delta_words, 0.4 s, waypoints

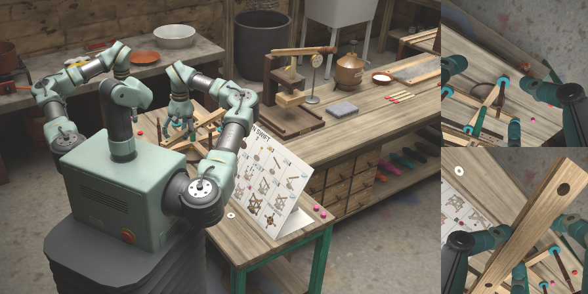R -142 876 1369, -1 100 0, -78 -1 63, 56, tips 0 -12 146, 38 29 146, -38 29 147. L -366 866 1518, 0 100 0, -99 0 -10, 82, tips 0 15 147, 56 -33 147, -57 -33 146. Base. Camera 1959, 0 56 83, 100 1 0

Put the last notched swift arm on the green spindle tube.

R away 1 tipaway 0 close 15t500511495i500493500m501493500 L down 1 away 1 tipaway 0 open 1t500501501i500499501m500500500 B546600449
